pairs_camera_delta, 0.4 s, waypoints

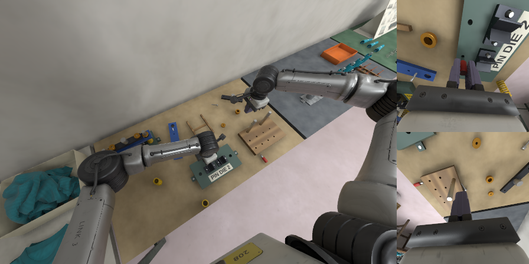R 239 -106 624, 0 46 89, -41 -81 42, 0. L 33 123 643, 0 46 89, 51 76 -40, 14. Base. Head -24 62. Camera 700, 0 -46 -89

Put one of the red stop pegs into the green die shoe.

R: position x=+0 y=+0 z=+0 | L: position x=+1 y=+4 z=+9 grip=-14 | base forward=+0 left=+0 turn_left=+0.0
